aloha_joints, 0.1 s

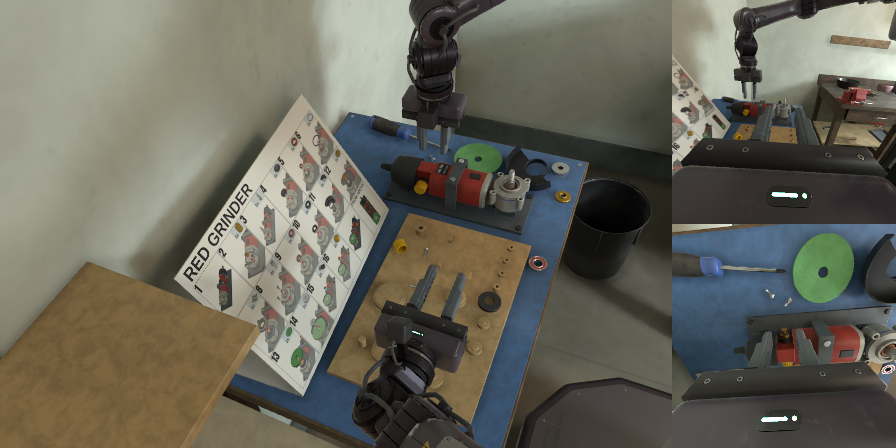R joints 82 33 -106 67 -68 2 35, 562 -236 90, -1 0 -100, -100 -1 1, 32. L joints 51 69 -95 95 4 64 -131, 411 148 213, 0 -100 0, -100 0 0, 30. Torso joints 849. Base. Camera 268 613 898, 36 -55 -75, -90 -43 -12
[0.882, 1.199, -1.653, 1.658, 0.065, 1.114, -2.280, 0.27, 1.425, 0.569, -1.858, 1.169, -1.185, 0.030, 0.618, 0.29, 0.849, 0.000, 0.000, 0.000]

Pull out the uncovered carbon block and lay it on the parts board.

[0.883, 1.201, -1.653, 1.660, 0.065, 1.114, -2.281, 0.27, 1.386, 0.536, -1.905, 1.113, -1.113, 0.041, 0.609, 0.29, 0.848, 0.000, 0.000, 0.000]
